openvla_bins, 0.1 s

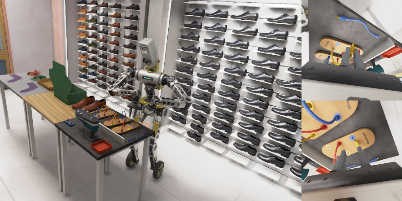R -165 139 1950, -22 97 10, 88 15 45, 33. L -72 164 1836, -54 79 30, -37 10 -92, 12. Base. Camera 944, 10 -93 -36

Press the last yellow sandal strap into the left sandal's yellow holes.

131 132 128 135 117 130 76 128 128 128 128 128 128 0 128 128 128
